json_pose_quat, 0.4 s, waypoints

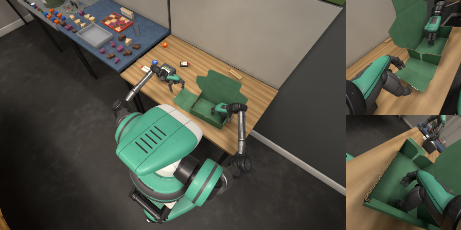R 548 -55 17, 0 0 -100, -1 100 0, 48, tips 15 15 124, 24 79 125, 6 78 125, -10 40 66, -21 39 60. L 521 277 110, -13 -32 -94, -82 57 -8, 64, tips 15 -8 124, 24 -87 126, 6 -87 125, -10 -40 66, -21 -39 60. Base. Camera -95 -187 1124, 37 31 -88, 59 -80 -4
{"right": {"position": [0.548, -0.055, 0.017], "rotation": [0.001, -0.003, 1.000, 0.002], "gripper": 0.048, "thumb": [0.015, 0.015, 0.124], "index": [0.024, 0.079, 0.125], "middle": [0.006, 0.078, 0.125], "ring": [-0.010, 0.040, 0.066], "little": [-0.021, 0.039, 0.060]}, "left": {"position": [0.521, 0.277, 0.110], "rotation": [0.132, 0.452, -0.875, 0.112], "gripper": 0.064, "thumb": [0.015, -0.008, 0.124], "index": [0.024, -0.087, 0.126], "middle": [0.006, -0.087, 0.125], "ring": [-0.010, -0.040, 0.066], "little": [-0.021, -0.039, 0.060]}, "base": [0.000, 0.000, 0.000]}

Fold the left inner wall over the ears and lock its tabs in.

{"right": {"position": [0.548, -0.055, 0.003], "rotation": [-0.004, -0.005, 1.000, 0.004], "gripper": 0.033, "thumb": [0.011, 0.021, 0.124], "index": [0.023, 0.079, 0.126], "middle": [0.006, 0.078, 0.126], "little": [-0.021, 0.039, 0.059]}, "left": {"position": [0.530, 0.312, 0.077], "rotation": [0.218, 0.522, -0.810, 0.153], "gripper": 0.060, "thumb": [0.015, -0.009, 0.125], "index": [0.024, -0.085, 0.126], "middle": [0.006, -0.085, 0.125]}}
